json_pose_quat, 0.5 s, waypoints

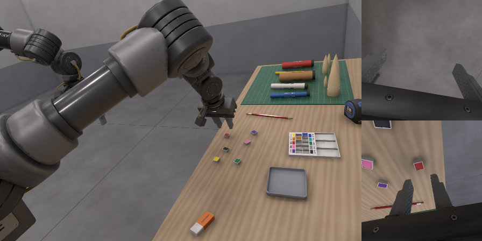R 668 -431 51, 42 -1 -91, 3 100 0, 30. L 488 -6 154, 0 0 -100, 0 100 0, 110. Camera -29 -707 474, 75 48 -45, 43 -87 -22
{"right": {"position": [0.668, -0.431, 0.051], "rotation": [0.217, 0.015, 0.976, -0.003], "gripper": 0.030}, "left": {"position": [0.488, -0.006, 0.154], "rotation": [0.000, 0.000, -1.000, 0.000], "gripper": 0.110}}

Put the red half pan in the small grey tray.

{"right": {"position": [0.667, -0.431, 0.018]}}
